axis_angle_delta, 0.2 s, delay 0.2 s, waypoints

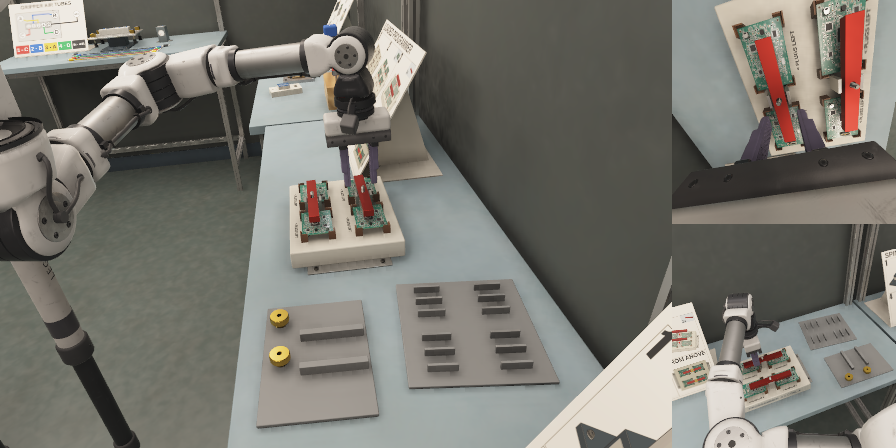R 688 261 86, 1 0 -100, -100 -2 -1, 37. Base. Camera 625 -538 474, 1 86 -52, 99 -6 -8

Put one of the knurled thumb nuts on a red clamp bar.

position: -4.9 -9.4 1.9; rotation: -0.01 0.00 1.00 30.5; gripper: 4.0
base: -0.1 0.0 0.0
